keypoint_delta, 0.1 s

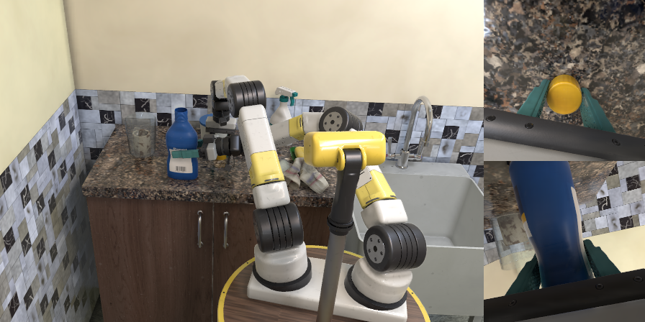R -194 839 1548, -98 17 11, -11 0 -99, 62. L -48 929 1699, 0 100 0, -99 0 12, 49. Camera 947, 2 49 87, 100 -4 0

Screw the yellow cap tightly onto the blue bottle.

R500499500499500490501500510 L500500500510500499491500501
